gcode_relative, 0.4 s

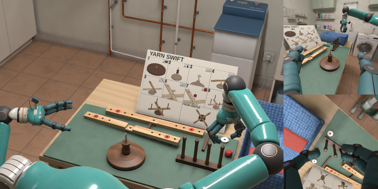R 539 -310 207, 0 1 -100, -61 79 1, 44, tips 0 -31 129, 12 30 130, -12 30 130. L 429 267 231, 43 -90 -7, -90 -43 0, 126, tips 0 75 145, 12 -74 147, -12 -74 147. Base. Camera -694 -413 1225, 78 27 -57, 34 -94 2

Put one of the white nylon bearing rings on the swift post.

T1 G91 G1 X0.8 Y-1.0 Z-92.5 A0.0 B0.0 C-0.6 S44.3
